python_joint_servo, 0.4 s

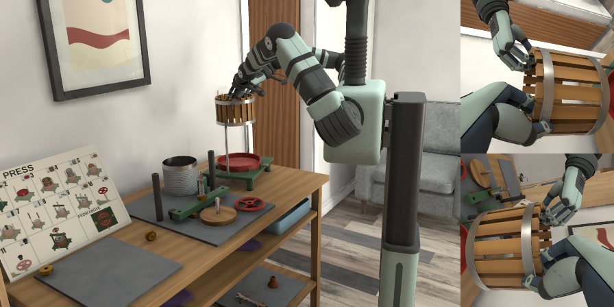R joints 157 72 39 98 41 -34 -125, 523 -341 343, 52 3 -85, 29 93 21, 5, tips 12 30 104, 17 46 105, 2 49 105, -10 52 102. L joints 146 -14 45 85 6 -4 -50, 529 -197 344, 52 -6 -85, -24 95 -21, 5, tips 13 -30 104, 18 -46 105, 5 -49 106, -11 -53 101. Torso joints 821. Base. Camera -65 1313 643, 36 -88 -30, -93 -36 -5
right.servo_j([2.733, 1.259, 0.677, 1.712, 0.713, -0.596, -2.185])
right.gripper.move(0.005)
right.move_thumb(0.012, 0.030, 0.104)
right.move_index(0.017, 0.046, 0.105)
right.move_middle(0.002, 0.049, 0.105)
right.move_ring(-0.010, 0.052, 0.102)
left.servo_j([2.545, -0.245, 0.788, 1.481, 0.099, -0.076, -0.866])
left.gripper.move(0.005)
left.move_thumb(0.013, -0.030, 0.104)
left.move_index(0.018, -0.046, 0.105)
left.move_middle(0.005, -0.049, 0.106)
left.move_ring(-0.011, -0.053, 0.101)
torso.move(0.821)
base.move(0.000, 0.000, 0.000)

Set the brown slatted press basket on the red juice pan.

right.servo_j([2.564, 1.376, 0.629, 1.810, 0.575, -0.455, -2.286])
right.gripper.move(0.000)
right.move_thumb(0.020, 0.067, 0.083)
right.move_index(0.017, 0.026, 0.094)
right.move_middle(0.004, 0.035, 0.098)
right.move_ring(-0.010, 0.047, 0.100)
left.servo_j([2.322, -0.240, 0.830, 1.556, 0.174, 0.171, -0.997])
left.gripper.move(0.000)
left.move_thumb(0.022, -0.066, 0.083)
left.move_index(0.016, -0.026, 0.095)
left.move_middle(0.005, -0.038, 0.101)
left.move_ring(-0.011, -0.046, 0.099)
torso.move(0.823)
